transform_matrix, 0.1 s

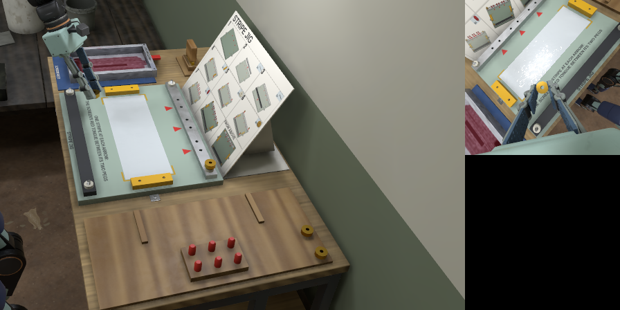R 370 261 105, 37 -25 -90, -56 -83 0, 26. Base. Camera 241 -1023 943, 32 71 -63, 94 -32 12
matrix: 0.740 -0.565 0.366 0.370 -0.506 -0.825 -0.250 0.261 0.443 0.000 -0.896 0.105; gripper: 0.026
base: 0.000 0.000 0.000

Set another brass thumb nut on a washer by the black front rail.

matrix: 0.747 -0.552 0.370 0.338 -0.495 -0.834 -0.245 0.312 0.444 0.000 -0.896 0.105; gripper: 0.000
